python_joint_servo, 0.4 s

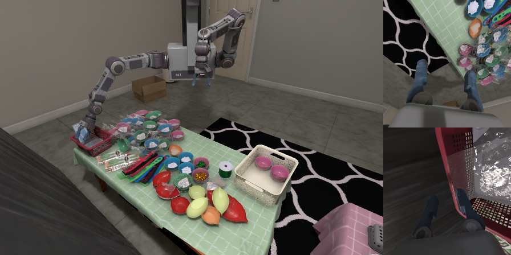R joints 105 52 -20 68 -17 13 81, 379 -650 121, 54 -43 -72, -57 45 -69, 34. L joints 155 5 56 109 41 -53 18, 309 37 391, 0 0 -100, 0 -100 0, 72. Torso joints 181. Base. Camera 1315 -72 770, -84 5 -55, 6 100 -1
right.servo_j([1.829, 0.901, -0.356, 1.187, -0.298, 0.218, 1.410])
right.gripper.move(0.034)
left.servo_j([2.705, 0.090, 0.973, 1.908, 0.711, -0.918, 0.314])
left.gripper.move(0.072)
torso.move(0.181)
base.move(0.000, 0.000, 0.000)

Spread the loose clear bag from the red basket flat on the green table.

right.servo_j([1.763, 0.911, -0.306, 1.143, -0.308, 0.239, 1.416])
